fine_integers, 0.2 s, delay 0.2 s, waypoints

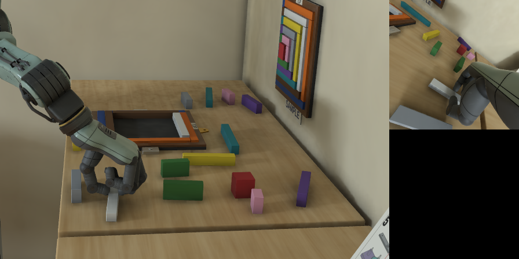R 500 -11 4, 0 0 -100, 76 65 0, 5, tips 22 37 129, 24 70 131, 8 52 84, -13 48 75. Base. Camera 1295 -821 542, -57 75 -33, 79 61 5
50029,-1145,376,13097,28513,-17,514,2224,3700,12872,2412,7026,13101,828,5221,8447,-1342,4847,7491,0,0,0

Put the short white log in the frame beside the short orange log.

50040,-998,1724,13099,28510,-12,0,2273,4399,12622,2564,6276,12741,827,5221,8039,-1342,4896,7196,39,-3,1
